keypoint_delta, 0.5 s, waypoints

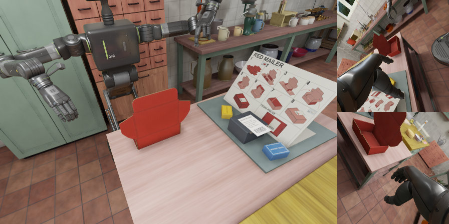R -453 458 583, 0 100 0, 83 0 -56, 57, tips 15 10 125, 21 83 126, 4 83 125, -12 84 121, -27 85 109. L 175 284 958, 11 99 -6, 70 -3 71, 96, tips 15 12 123, 23 -102 126, 6 -106 125, -10 -40 67, -21 -39 61. Base. Camera 1430, -3 62 78, 100 4 0

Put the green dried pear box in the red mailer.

R498501499504499498496499503t500500500i500500500m500500500r500500500l499499501 L498499499t500500500i500496499m500500500r500500499l500500499 B503525488
